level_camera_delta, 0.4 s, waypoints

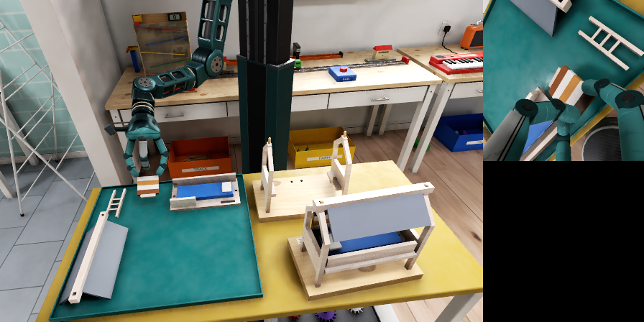R -287 523 643, 0 85 -52, -23 51 83, 40, tips 0 12 133, 30 17 155, -33 19 154. Base. Camera 619, -2 61 79, 100 4 0

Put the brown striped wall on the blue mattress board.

R522473490507462545485t500500500i492495498m508495498
